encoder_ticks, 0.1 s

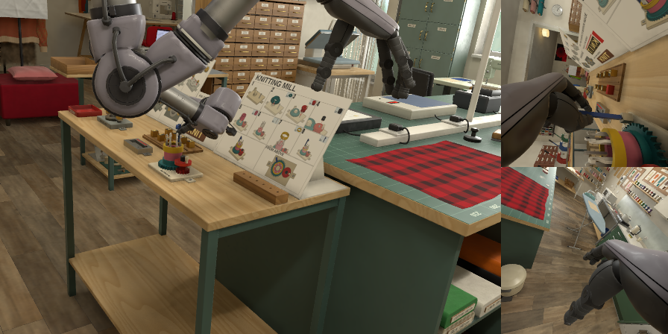R joints 5 3 135 3 -102 3, 429 -279 389, 1 0 -100, 100 -1 1, 96, tips 15 -12 123, 26 105 124, 5 106 125, -16 106 122, -40 102 103. L joints -10 1 71 -53 -103 85, 180 421 110, -66 26 -70, -8 -96 -28, 0, tips 15 -36 124, 21 -54 126, 5 -45 65, -12 -42 57, -28 -40 52. Torso joints 742. Base. Camera 168 -952 496, 16 93 -33, 99 -13 9
2102,2085,3586,2078,885,2077,96,15,-12,123,26,105,124,5,106,125,-16,106,122,-40,102,103,1936,2059,2852,1446,874,3011,0,15,-36,124,21,-54,126,5,-45,65,-12,-42,57,-28,-40,52,742,0,0,2048

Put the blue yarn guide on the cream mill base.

2101,2086,3586,2078,885,2078,96,15,-12,123,26,105,124,5,106,125,-16,106,122,-40,102,103,1940,2058,2839,1446,880,3019,0,18,-44,122,20,-46,123,5,-45,65,-11,-41,58,-27,-40,52,742,0,0,2048
